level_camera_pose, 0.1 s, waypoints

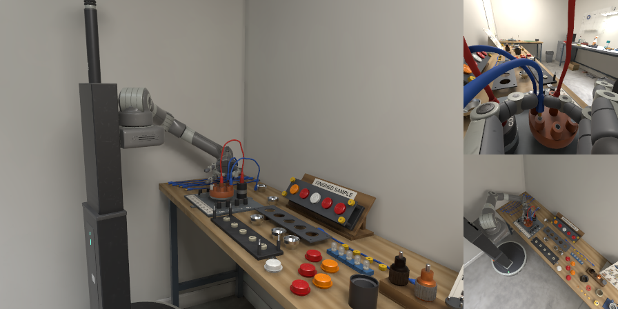R -15 435 1745, 8 19 -98, -100 0 -9, 7, tips 0 -17 156, 30 107 171, 0 14 159, -30 103 173. Base. Camera 558, 0 18 98, 100 -1 0
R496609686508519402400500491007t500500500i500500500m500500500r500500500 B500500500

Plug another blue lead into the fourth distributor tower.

R496610687508519402400500492000t500517490i500502499m500473482r500505496
